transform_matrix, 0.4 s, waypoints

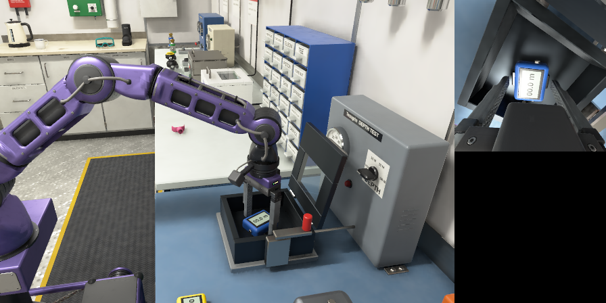R 631 -99 51, 0 0 -100, 44 -90 0, 76. Camera 433 -722 567, 17 88 -45, 98 -19 0
matrix: 0.897 0.443 -0.002 0.631 0.443 -0.897 0.004 -0.099 0.000 -0.004 -1.000 0.051; gripper: 0.076

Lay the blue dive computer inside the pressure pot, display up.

matrix: 0.897 0.442 -0.001 0.619 0.442 -0.897 0.004 -0.100 0.001 -0.004 -1.000 0.136
